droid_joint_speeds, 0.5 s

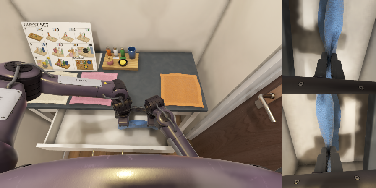R joints -5 3 -29 100 1 -95 -60, 382 -55 791, 0 0 -100, 100 -2 0, 6. L joints 75 24 -115 95 -60 -17 69, 387 84 785, 0 0 -100, -100 2 0, 8. Torso joints 789. Base. Head 0 57. Camera 125 1 1487, 54 0 -84, 0 -100 0

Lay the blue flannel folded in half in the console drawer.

[-0.11, 0.08, -0.07, 0.01, 0.01, 0.12, 0.06, 0.93, -0.10, 0.01, -0.05, 0.04, 0.07, -0.12, 0.02, 0.94, 0.000, 0.000, 0.000, 0.000, 0.00, 0.00]
